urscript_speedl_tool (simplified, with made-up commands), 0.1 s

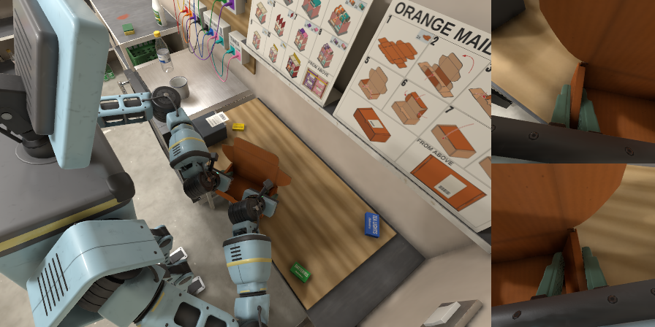R 84 782 392, 46 66 60, 84 -11 -52, 26. L -76 792 491, 38 68 63, 85 1 -52, 9. Base. Camera 1713, -1 83 56, 100 1 0

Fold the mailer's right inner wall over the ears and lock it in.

right: speedl(in_tool([0.002, 0.008, -0.005, 0.11, -0.01, 0.04]), a=5)
right: rq_move(217)
left: speedl(in_tool([0.000, 0.000, 0.000, 0.00, 0.00, 0.00]), a=5)
left: rq_move(245)
set_base([0.000, 0.000, 0.00])
